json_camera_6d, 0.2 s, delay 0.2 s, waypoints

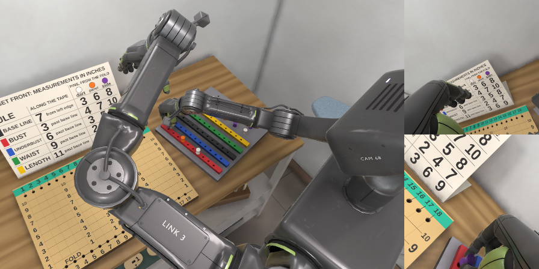R -126 -40 1168, -7 58 81, -73 -58 36, 1, tips 15 35 124, 16 58 126, 6 45 63, -11 43 56, -22 42 51. L -132 -144 787, -7 59 80, 74 57 -35, 96, tips 15 12 123, 21 -106 124, 4 -106 125, -13 -107 122, -28 -104 102. Base. Camera 988, 7 -59 -81
{"right": {"position": [-0.126, -0.040, 1.168], "rotation": [-0.679, 0.567, -0.466, -0.731, -0.582, 0.357], "gripper": 0.001, "thumb": [0.015, 0.035, 0.124], "index": [0.016, 0.058, 0.126], "middle": [0.006, 0.045, 0.063], "ring": [-0.011, 0.043, 0.056], "little": [-0.022, 0.042, 0.051]}, "left": {"position": [-0.132, -0.144, 0.787], "rotation": [0.666, -0.574, 0.477, 0.743, 0.568, -0.354], "gripper": 0.096, "thumb": [0.015, 0.012, 0.123], "index": [0.021, -0.106, 0.124], "middle": [0.004, -0.106, 0.125], "ring": [-0.013, -0.107, 0.122], "little": [-0.028, -0.104, 0.102]}, "base": [0.000, 0.000, 0.000]}

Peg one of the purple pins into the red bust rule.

{"right": {"position": [-0.126, -0.033, 1.181], "rotation": [-0.679, 0.567, -0.467, -0.731, -0.581, 0.357], "gripper": 0.000, "thumb": [0.017, 0.053, 0.118], "index": [0.019, 0.041, 0.119], "middle": [0.006, 0.044, 0.064], "ring": [-0.011, 0.043, 0.056], "little": [-0.021, 0.041, 0.051]}, "left": {"position": [-0.131, -0.144, 0.787], "rotation": [0.666, -0.574, 0.477, 0.743, 0.569, -0.353], "gripper": 0.096, "thumb": [0.015, 0.012, 0.123], "index": [0.021, -0.106, 0.124], "middle": [0.004, -0.106, 0.125], "ring": [-0.013, -0.107, 0.122], "little": [-0.028, -0.104, 0.102]}, "base": [0.000, 0.000, 0.000]}
